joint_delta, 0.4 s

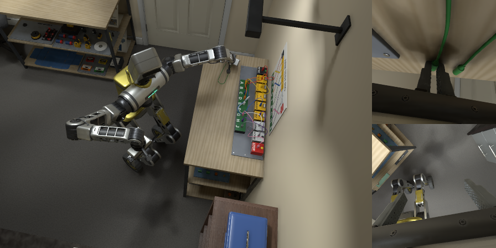R joints -7 126 30 107 -49 96 -148, 339 -318 335, 0 0 -100, 0 -100 0, 110. L joints -66 139 -49 84 -4 0 -123, 206 754 16, -11 63 -77, -98 -18 0, 11. Torso joints 323. Base. Camera 836 -627 1634, -30 39 -87, 77 64 3

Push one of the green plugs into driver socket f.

R500501500500500500500500 L628514454494484643496489 B500500500
